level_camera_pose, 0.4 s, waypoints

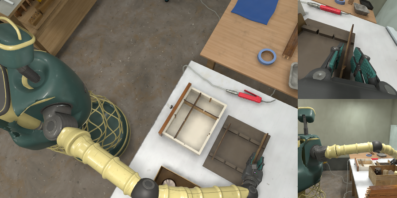R 410 1400 139, 41 58 71, 86 0 -50, 32. Base. Camera 2260, -10 94 33, 99 11 0
R602850285541558571586500450032 B500500500

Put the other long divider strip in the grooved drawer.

R603850285541558571586500450000
